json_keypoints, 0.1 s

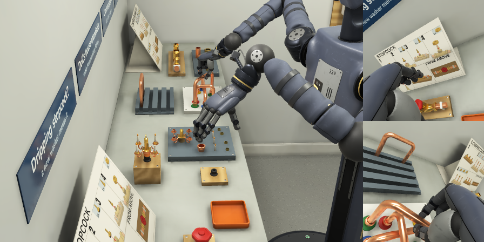R 308 -587 143, 6 -12 -99, 56 -82 13, 3, tips 16 34 124, 16 59 126, 6 45 63, -10 43 56, -22 42 51. L 588 165 329, 0 0 -100, -100 0 0, 96, tips 15 12 123, 21 -106 124, 4 -106 125, -13 -107 122, -28 -104 102. Camera 1033 1106 933, -30 -82 -49, -94 35 -1
{"right": {"points": [299.9, -572.9, 262.0, 301.3, -577.8, 141.6, 314.0, -596.3, 144.6], "thumb": [15.9, 34.3, 124.1], "index": [15.9, 58.8, 125.5], "middle": [6.1, 45.2, 62.5], "ring": [-10.1, 43.2, 55.6], "little": [-21.7, 41.9, 50.9]}, "left": {"points": [588.5, 165.2, 449.1, 530.3, 165.2, 329.2, 646.3, 165.2, 329.0], "thumb": [15.1, 12.0, 123.1], "index": [21.1, -105.7, 124.2], "middle": [4.0, -106.2, 125.3], "ring": [-12.5, -106.9, 121.5], "little": [-28.1, -104.4, 102.2]}}

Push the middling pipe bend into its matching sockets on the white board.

{"right": {"points": [299.3, -572.4, 248.8, 301.5, -578.3, 128.6, 312.7, -594.6, 131.2], "thumb": [17.3, 46.5, 120.1], "index": [17.8, 46.9, 121.4], "middle": [6.0, 45.2, 62.4], "ring": [-10.3, 43.5, 55.3], "little": [-21.1, 41.2, 51.0]}, "left": {"points": [588.4, 165.3, 449.1, 530.3, 165.2, 329.1, 646.3, 165.3, 329.0]}}
